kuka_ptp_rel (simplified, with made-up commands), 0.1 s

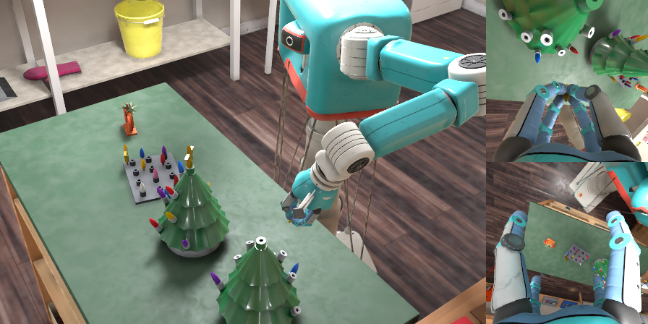R joints 121 49 -59 89 128 -116 -9, 340 -120 489, 0 0 -100, 1 100 0, 126, tips 0 -73 123, 72 0 123, 0 72 123, -72 0 123. L joints 92 132 -106 104 -56 68 -14, 275 595 202, 29 -27 -92, 96 12 27, 6, tips 0 8 123, 9 0 123, 0 -11 123, -11 0 122. Torso joints 489. Base. Camera 534 1375 970, -15 -77 -62, -98 18 1

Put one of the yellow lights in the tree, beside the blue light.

R: PTP_REL {A1 0.01, A2 -0.02, A3 -0.01, A4 -0.05, A5 -0.01, A6 -0.02, A7 -0.03}
L: PTP_REL {A1 1.81, A2 -1.40, A3 -4.61, A4 -5.51, A5 2.59, A6 -0.23, A7 -5.25}
L: GRIP(0.0)
L: SET_index({index_x -0.1, index_y 0.0, index_z 0.9})
